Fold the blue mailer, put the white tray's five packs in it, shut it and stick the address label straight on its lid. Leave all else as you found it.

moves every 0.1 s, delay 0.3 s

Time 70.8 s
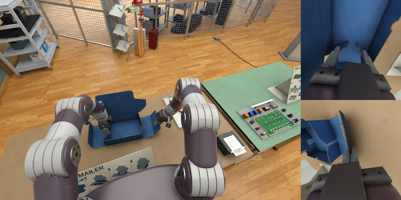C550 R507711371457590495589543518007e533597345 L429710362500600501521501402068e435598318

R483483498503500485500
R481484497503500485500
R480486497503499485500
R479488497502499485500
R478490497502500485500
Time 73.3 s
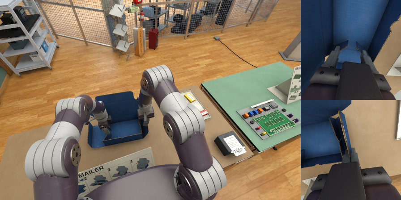C550 R495700369497600503598502521007e508581339 L429710362499600502521502402067e435598318

R503498500499500504500
R503496500499501503500
R506485500500501504500e511486499 Le499508500
R511473498501501505492
R519473498502501507500
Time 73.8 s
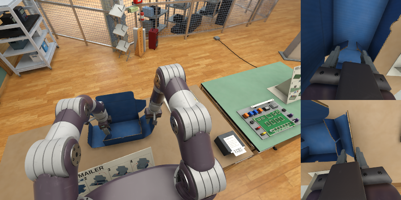C550 R499700370484599501597515520032e517582341 L429710362499600502521502402067e435598318

R526483497503501510486
R532496498504502512500
R532508498504502512500
R520520497503502511500
R505527495503501509491
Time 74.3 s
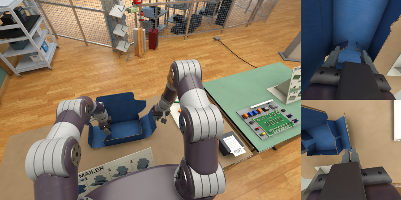C550 R510692369469595506594530519009e531576337 L429711362499600502521502402067e435600318

R494531494502501507500
R490529495502501505500
R492519496
hold
hold
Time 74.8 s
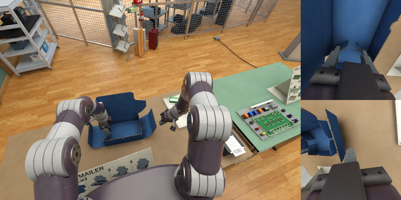C550 R514706368454588511588544518000e539591338 L429711362499600502521502402067e435600317

hold
hold
hold
R498499498
hold
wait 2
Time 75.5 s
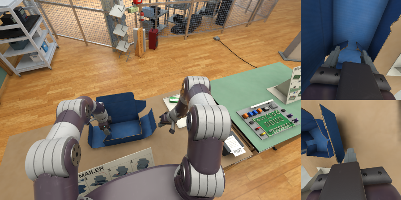C550 R513708367454588512588544518000e539592338 L429711362499600502521502402067e435600317

R487504498499499501500
R475508497
R470505496498499499500
R472498496498499498500
R475492495498498496500
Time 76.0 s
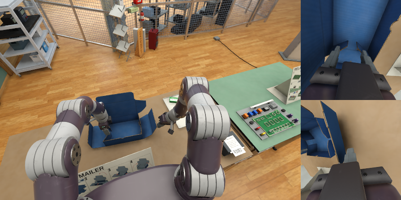C550 R508709366453588510588545519000e536594338 L429711362499600502521502402067e435600317

R477489495498498495510
R479490496498498494507
R481492497497498493513
R483494497497498494500
R485497498496499495521
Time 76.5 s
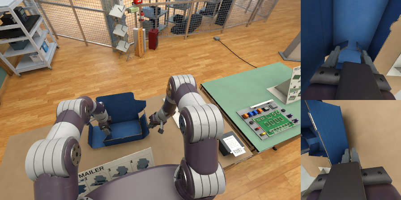C550 R497706364460591506590539519010e524589338 L429711362499600502521502402067e435600318

R487500498496499496500
R488501498496498497535
R485505497496498498500
R483507496496499498500
R488505497497499499500
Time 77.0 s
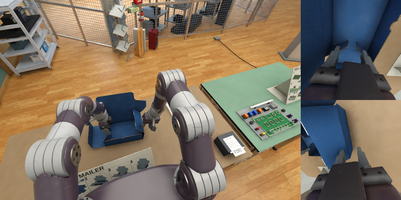C550 R490705363468595498593532520069e516587340 L429711362499600502521502402067e435600317

hold
hold
hold
R494503498501500496500
R489506497502500492485 L498510495498500499505
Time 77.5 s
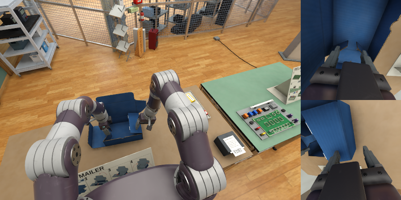C550 R486707362470595493593531520074e512589341 L429711362499600502521502402067e435600317

R488509496503500488500 L498509495
R490511496503500485479 L498508495499499499506
R492515497503500484500 L498507495
R494517498503500485492 L498507495
R497519499503500490500
